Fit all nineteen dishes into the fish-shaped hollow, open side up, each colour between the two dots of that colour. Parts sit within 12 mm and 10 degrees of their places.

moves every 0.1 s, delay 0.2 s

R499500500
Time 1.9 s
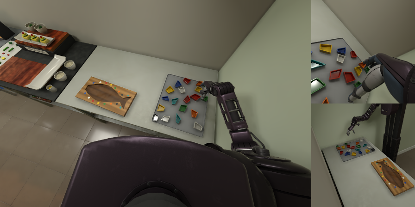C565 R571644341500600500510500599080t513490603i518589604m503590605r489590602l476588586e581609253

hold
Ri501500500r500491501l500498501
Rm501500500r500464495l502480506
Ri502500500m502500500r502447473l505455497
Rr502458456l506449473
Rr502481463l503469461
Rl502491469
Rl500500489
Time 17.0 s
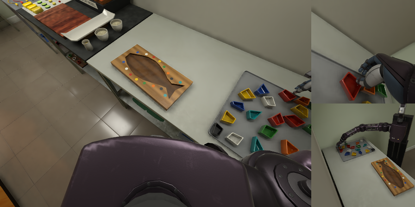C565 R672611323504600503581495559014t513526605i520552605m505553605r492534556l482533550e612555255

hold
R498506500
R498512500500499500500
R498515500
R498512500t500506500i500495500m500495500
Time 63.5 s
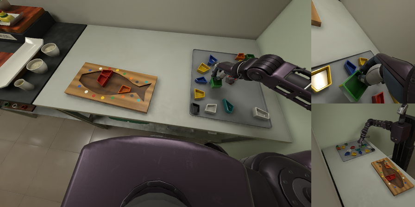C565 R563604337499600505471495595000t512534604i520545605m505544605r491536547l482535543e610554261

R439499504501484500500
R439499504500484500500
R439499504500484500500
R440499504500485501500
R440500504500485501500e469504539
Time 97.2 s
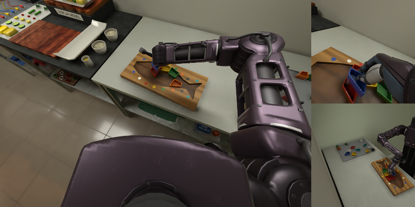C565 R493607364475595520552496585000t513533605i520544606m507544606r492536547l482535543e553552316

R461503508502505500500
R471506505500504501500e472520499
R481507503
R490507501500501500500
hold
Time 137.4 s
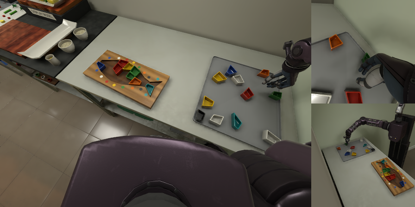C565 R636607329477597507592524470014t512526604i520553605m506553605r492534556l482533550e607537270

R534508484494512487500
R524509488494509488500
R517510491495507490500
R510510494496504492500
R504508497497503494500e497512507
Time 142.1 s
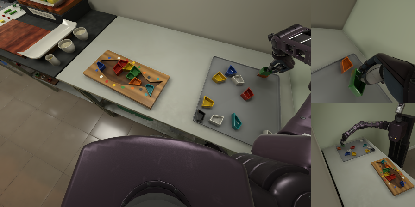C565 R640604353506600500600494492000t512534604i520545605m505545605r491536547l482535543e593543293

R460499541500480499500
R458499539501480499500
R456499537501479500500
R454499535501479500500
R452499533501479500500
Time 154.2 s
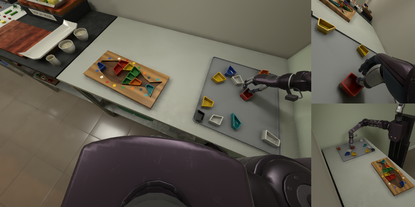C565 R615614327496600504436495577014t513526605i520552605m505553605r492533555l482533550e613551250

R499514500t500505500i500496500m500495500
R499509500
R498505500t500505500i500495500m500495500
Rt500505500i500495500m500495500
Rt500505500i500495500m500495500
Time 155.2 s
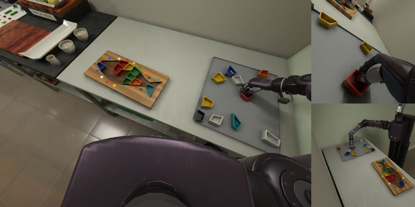C565 R614621327496600504436495576000t513532605i520545606m505545606r492533555l482533550e612553252

R498468500t502515494i498493497m499493497r500500498l501500498
R499469500r500500498l501500498
R499476500r500500498
R499487500
R499495500r500500498l500500498
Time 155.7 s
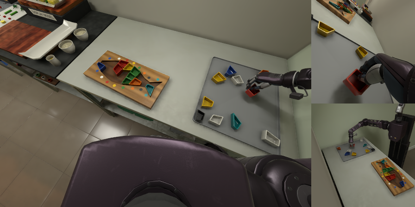C565 R615608327497600504436495576000t513534604i519545605m504545605r492534552l483533547e613550248

hold
hold
Ri499492497r500501498l500501499
B500499504
B499498514
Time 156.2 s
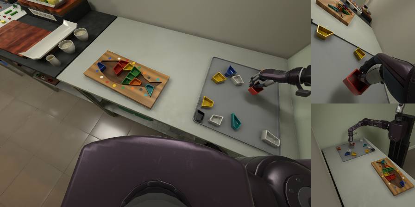C565 R615606327496600504436495576000t513534604i519545605m504545605r492533549l482533544e613550248

B497496529
B495494543
B494492556
Rt501515494r499501499l500501499 B494491564
B494491571
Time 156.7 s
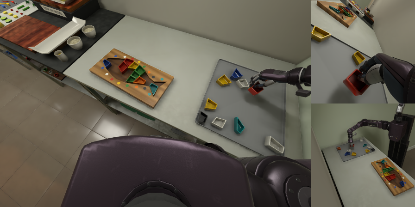C565 R615606327496600504436495576000t513534604i520545605m504545605r492534548l482534544e613550248

B494490572
B494490572
B494491566
B494492559
B495494547
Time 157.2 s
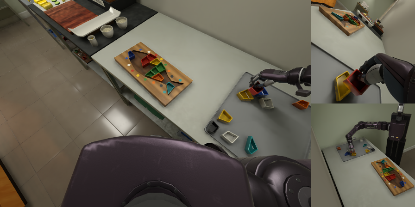C565 R615607327496600504436495576000t512534604i520545605m504545605r491535547l482535543e613550251

B497495535
B499497520
hold
hold
hold
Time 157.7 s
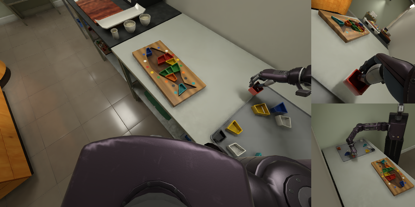C565 R614607327496600504436495576000t512534604i520545605m504545605r491535547l482535543e613550248

hold
hold
R491498503
R482496507
R471495512
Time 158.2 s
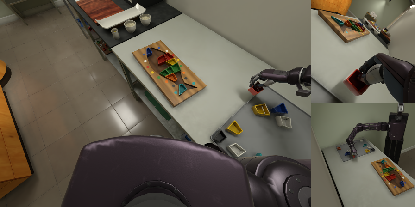C565 R614606327496600504436495576000t512534604i520545605m504545605r491535547l482535543e613550248

R463496516
R455497520
R449498522
R446499523500501500500
R446500523
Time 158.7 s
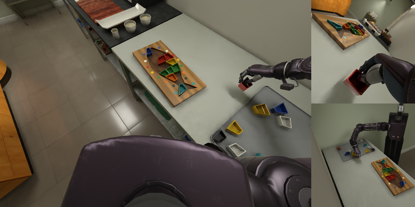C565 R597605335497600504436495576000t512534604i520545605m504545605r491535547l482535543e612550253

R446500522e493498530
R447499522500500500500e491496533
R447498522e488497535
R447499523e485498538
R446499523500501500500
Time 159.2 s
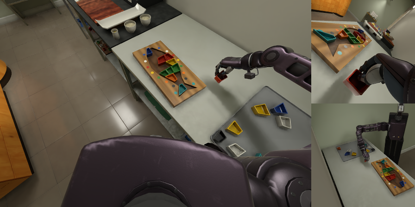C565 R571605346497600503436496577000t512534604i520545605m504545605r491535547l482535543e608549269

R446500522
R447500522
R447499522
R447499522500500500500e469497539
R447499522e466496537
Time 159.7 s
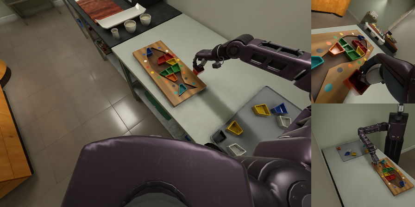C565 R547605357497600503437496577000t512534604i520545605m504545605r491535547l482535543e600548284

R447499522500501500500
R446499522
R447499522
R448500522500500500500
R450502520t502514494i498491496r500501500e455501524
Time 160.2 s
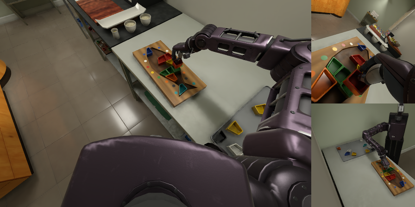C565 R518605369497600502437497578000t512534604i520545605m504545605r491535547l482535543e578548306

R453504519
R461505516
R469506512
R479508508
R487508505
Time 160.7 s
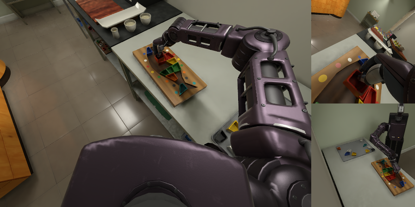C565 R496606379497600501437497578000t512534604i520544605m504545605r491536547l482535543e557550315

R494506502
hold
hold
hold
hold
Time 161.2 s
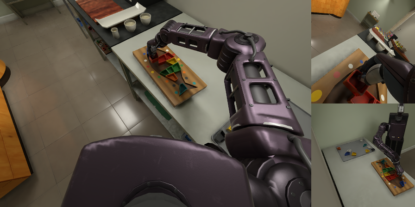C565 R491609381497600502437497578000t512534604i520544605m504545605r491536547l482535543e553552316

hold
R500499498
hold
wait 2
R499501500501505499500
R498504500502509498500
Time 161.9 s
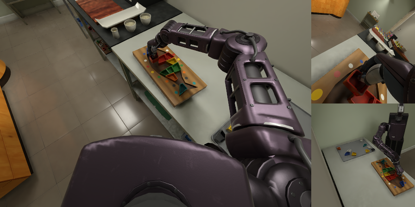C565 R491609381497600502437497578000t512534604i520544605m504545605r491536547l482535543e554552316

R498508500502507498500
R498511499
R499512499500501499500
R500511498
R500510497
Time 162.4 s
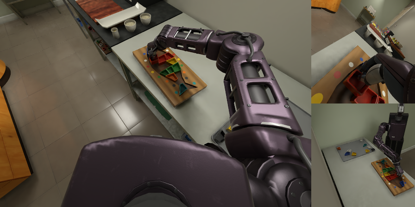C565 R491613381500600504445496583000t512534604i520544605m504545605r491536547l482535543e552553316

R500508496
R500506495
R500503495
R500502497
hold
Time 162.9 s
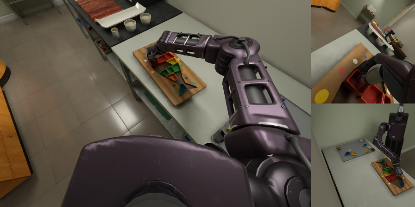C565 R491617380500600504445497583000t512534604i520544605m504545605r491536547l482535543e553555316

hold
hold
Rt501508497i499496498m500496498
Rt500501500i500499500m500499500
Rt500498500i500502500m500502500
Rt500496500i500504500m500505500
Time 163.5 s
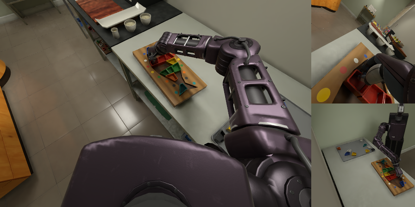C565 R492617380500600504445497583000t512533604i520544605m504545605r491536547l482535543e553555316

Rt500494500i500507500m500508500r500500501l500500501
Rt500494500i500507500m500506500r500499504l500499503
Rt500497500i500504500m501503500r500499503
Rr500499505l501498504
R499495499r500499504l500500503
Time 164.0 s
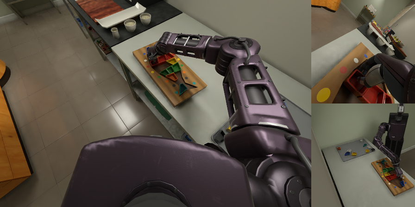C565 R492617380500600504445497583013t512526605i520552605m504552605r491535550l482534545e553555316

R499487499r500499504
R502481499r500500502l500500501
R508480498
R519482497r500500501l500500501e518485496
R530483496
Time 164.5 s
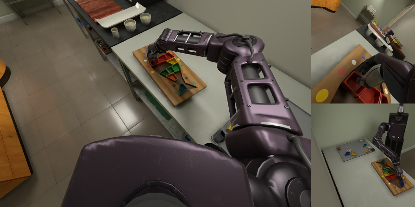C565 R492612380500600504445496583014t512526604i520552605m505553605r492534555l482534549e555552316

R543487494500501500500l501500501
R552491491
R558494490500501500500
R559497488500501500500l500499500e544497476
R558499486
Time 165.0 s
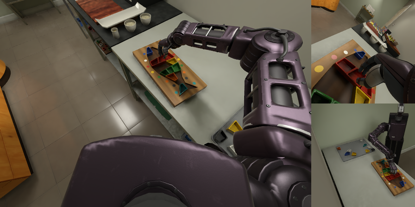C565 R512606377500600504446496584014t512526604i520552605m505553605r492534556l482533550e574547308

R558500485499502500500
R558501484e536500470
R557500483e534500467
R556499481500501500500e532501465
R556499479e529502464
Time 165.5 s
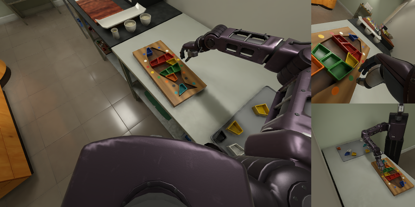C565 R542606370499600504448496585014t512526604i520552605m505553605r492534556l482533550e593547293

R556499477500501500500e526502464
R556500476500501500500e523503463
R556500475500502500500
R554499475
R553499473500501500500
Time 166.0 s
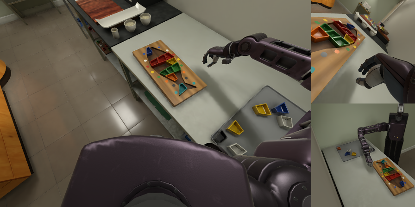C565 R571606359499600504449495586014t512526604i520552605m505553605r492534556l482533550e605548275

R552499472499501500500
R553500470
R551500469500501500500
R551500467500502500500
R550499467
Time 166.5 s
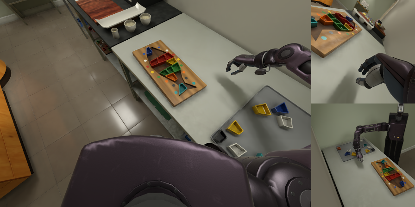C565 R599606345498600504451496587014t512526604i520552605m505553605r492534556l482533550e611550258

R550499465500501500500
R548500464500501500500
R547499463
R546500462500501500500
R544501462
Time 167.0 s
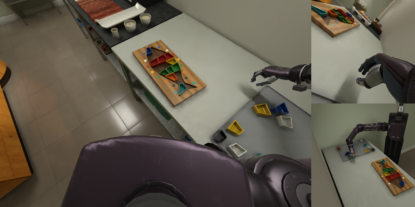C565 R624606328498600505453495588014t512526604i520552605m505553605r492534556l482533550e613550246

R541504464499501500500
R534508468499501499500
R527511474
R519513481500501500500
R511513488500501500500
